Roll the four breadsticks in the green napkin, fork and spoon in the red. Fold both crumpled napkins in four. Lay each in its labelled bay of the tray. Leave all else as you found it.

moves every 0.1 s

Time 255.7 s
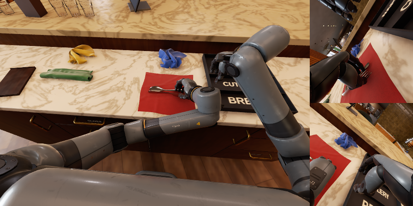C555 R564589350500600500506500600041t517518624i526575624m506575624r485575621e605594264 L533620347469592524497524403020t517470623i525435625m506433623r486435620e464604285 E505556

hold
Lt500502500
hold
hold
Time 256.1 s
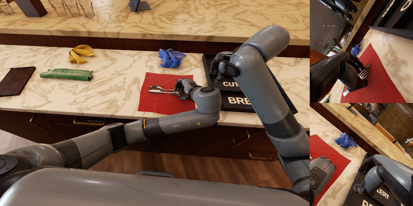C555 R564589350500600500506500600041t517518624i526575624m506575624r485575621e605594264 L533620347469592524497524403027t517475623i526431625m506431624r485431620e464604285 E505556

Lr500499501
hold
hold
hold
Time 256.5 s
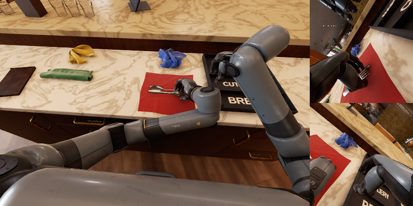C555 R564589350500600500506500600041t517518624i526575624m506575624r485575621e605594264 L533620347469592524497524403027t517475623i526431625m506431624r485430621e464604285 E505556

L499496500t500505500i500496500m500496500r500496500e499498504
L498492500t500507500i501494500m500494500r499494500e497495507
L497490500e496494508
L495490501499500499500e495495508
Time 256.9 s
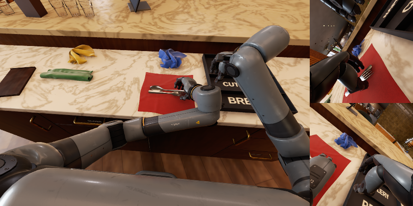C555 R564590350500600500506500600041t517518624i526575624m506575624r485575621e605594264 L533618347469592524497524403036t517480623i526427625m506427624r485426621e463603288 E505556

L493492503497501498500e493499506
L490493506495501496500e491501503
L486495509493502494500
L484496511491503493500
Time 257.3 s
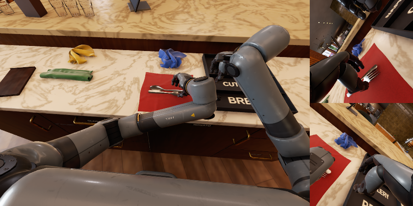C555 R564589350500600500506500600041t517518624i526575624m506575624r485575621e605594264 L528614349475595518497517402040t517482623i526425625m506425624r485424621e459603289 E505556

L483497513489503492500
L483497513488503491500e486499504
L484498512489501493500e483495509
L486499511490501494500e484493511
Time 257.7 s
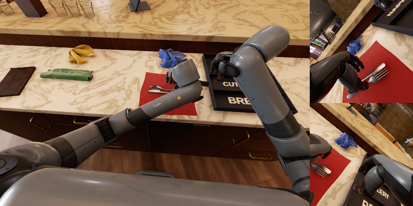C555 R564589350500600500506500600041t517518624i526575624m506575624r485575621e605594264 L522614354487599502494501400040t517482623i526425625m506425624r485424621e453603291 E505556

L487500510490500494500e484492511
L487501510490500494500e485492511
L488502509491499495500e486492510
L489503508492499496500e491494506
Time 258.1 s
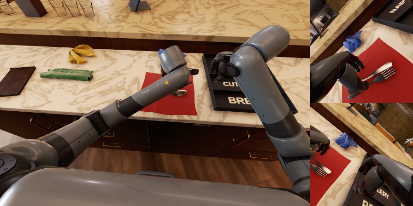C555 R564589350500600500506500600041t517518624i526575624m506575624r485575621e605594264 L517614357495599487494487401040t517482623i526425625m506425624r485424621e446599295 E505556

L492502506494499497500
L495501504495499498500
L498501502
L499500501
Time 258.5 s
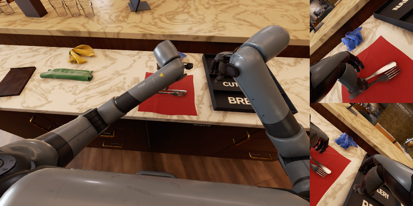C555 R564590350500600500506500600041t517518624i526575624m506575624r485575621e605594264 L514615359499598480494480402040t517482623i526425625m506425624r485424621e445599296 E505556

hold
hold
L500502500
L500505499
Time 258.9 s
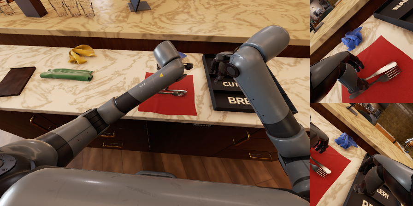C555 R564590350500600500506500600041t517518624i526575624m506575624r485575621e605594264 L514616359499598480494480402040t517482623i526425625m506425624r485424621e445599296 E505556

L500508499
L500509499
L500508499
L499506497
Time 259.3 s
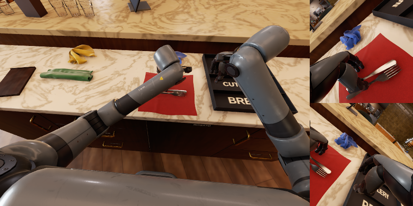C555 R564590350500600500506500600041t517518624i526575624m506575624r485575621e605594264 L514619359499598480494480402040t517482623i526425625m506425624r485424621e445600295 E505556

L499504495
L500502492
L500500491
L499500490
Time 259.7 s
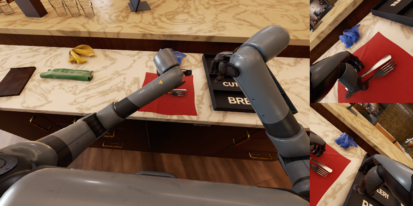C555 R564590350500600500506500600041t517518624i526575624m506575624r485575621e605594264 L514620355499598480494480402040t517482623i526425625m506425624r485424621e444601293 E505556

L499500490
L500500490
L499500491
L499500492
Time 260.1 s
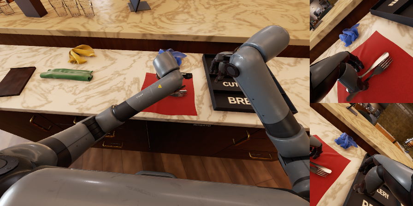C555 R564590350500600500506500600041t517518624i526575624m506575624r485575621e605594264 L514620351499598480494480402040t517482623i526425625m506425624r485424621e443603291 E505556

L499500493
L500500495
hold
hold
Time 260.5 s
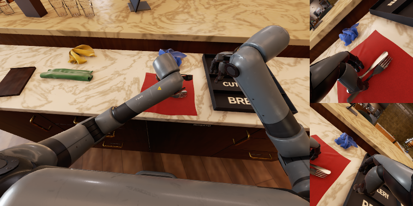C555 R564590350500600500506500600041t517518624i526575624m506575624r485575621e605594264 L514620350499598480494480402040t517482623i526425625m506425624r485424621e442604290 E505556

hold
hold
hold
hold
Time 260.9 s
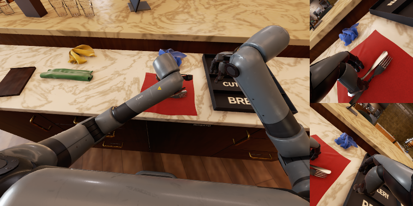C555 R564590350500600500506500600041t517518624i526575624m506575624r485575621e605594264 L514620350499598480494480402040t517482623i526425625m506425624r485424621e442604290 E505556

hold
hold
hold
hold
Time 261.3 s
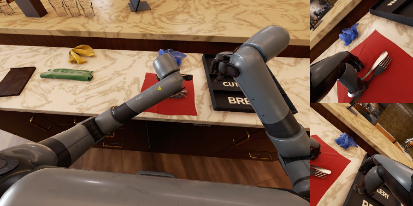C555 R564590350500600500506500600041t517518624i526575624m506575624r485575621e605594264 L514620350499598480494480402040t517482623i526425625m506425624r485424621e442604290 E505556

hold
hold
hold
hold
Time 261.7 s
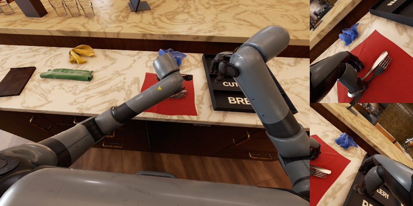C555 R564590350500600500506500600041t517518624i526575624m506575624r485575621e605594264 L514620350499598480494480402040t517482623i526425625m506425624r485424621e442604290 E505556

hold
hold
hold
hold
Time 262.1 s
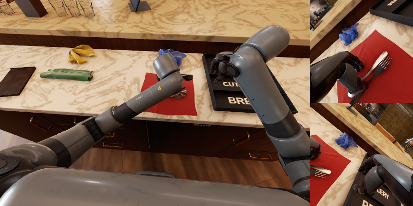C555 R564590350500600500506500600041t517518624i526575624m506575624r485575621e605594264 L514620350499598480494480402040t517482623i526425625m506425624r485424621e442604290 E505556

hold
hold
hold
hold
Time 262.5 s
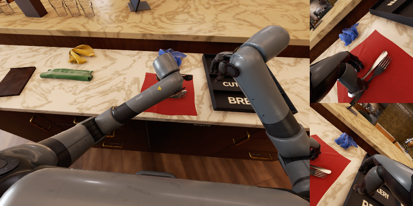C555 R564590350500600500506500600041t517518624i526575624m506575624r485575621e605594264 L514620350499598480494480402040t517482623i526425625m506425624r485424621e442604290 E505556

hold
hold
hold
hold
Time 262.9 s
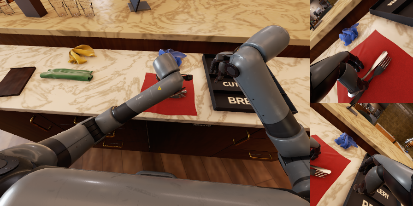C555 R564590350500600500506500600041t517518624i526575624m506575624r485575621e605594264 L514620350499598480494480402040t517482623i526425625m506425624r485424621e442604290 E505556

hold
hold
hold
R498502501499500500500 L500494501t500498500i500501500r500502500
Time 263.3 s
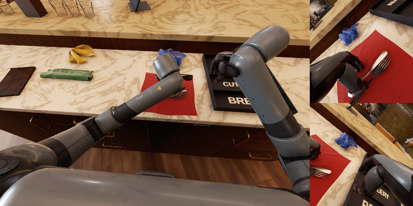C555 R564590350500600500506500600041t517518624i526575624m506575624r485575621e605594264 L514620350499598480494480402040t517482623i526425625m506425624r485424621e442604290 E505556

R496504503 L499488503t500494500i500503500m500501500
R493507505498500500500 L497485504t500499500i500502500
R490510505497500500500 L494486502t500497500i500502500
R484513506496500500500 L486491498501500500500t500502500i500499500
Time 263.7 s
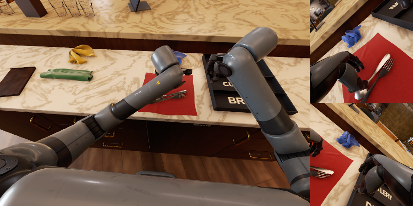C555 R561593352500600496506504600041t517518624i526575624m506575624r485575621e603594267 L512614351499598481494481402035t517478623i526427625m506426624r485426621e443602292 E505556

R479515506496500500500 L478495492502500500500i500499500
R475516505496500500500 L471497487504500500500
R473516505496500500500 L468498484505500499500
R472518505496500500500 L468499482505500499500e467508479
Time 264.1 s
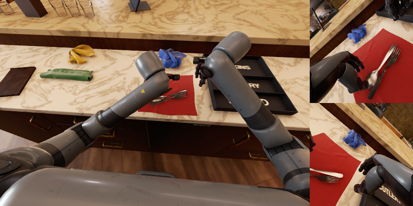C555 R550600354500599489506511599041t517518624i526575624m506575624r485575621e598595272 L499613345500599487494487401037t517480623i526426625m506426624r485426621e433606285 E505556

R472518505496500501500 L470499481505500500500
R474519505496500501500 L475501481505500501500
R476519504496500501500 L481503482504500500500
R479518503497499500500 L486506483504501500500
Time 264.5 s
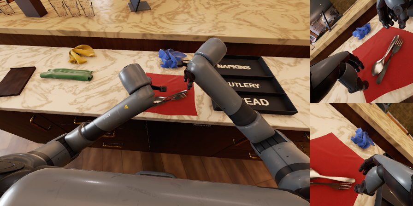C555 R539609356499598483506517598041t517518624i526575624m506575624r485575621e591597277 L489613337500600495494495400037t517480623i526426625m506426624r485426621e421608275 E505556

R482516503498500500500 L489508485504500500500
R486513502498500500500 L493507488503500500500
R490510502 L496505491502500500500
R495505501499500501500 L498503495
